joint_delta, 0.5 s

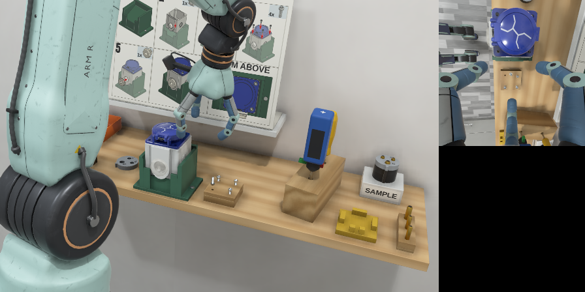R joints 16 -1 116 20 54 0, 378 -46 168, 10 21 -97, 89 -46 -1, 81, tips 0 -49 147, 42 24 147, -42 24 147. Torso joints 205. Base. Camera -482 -350 591, 85 26 -46, 32 -95 6

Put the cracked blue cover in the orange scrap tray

R407512443401562224503t500499500i501501500m499501500 B500500500
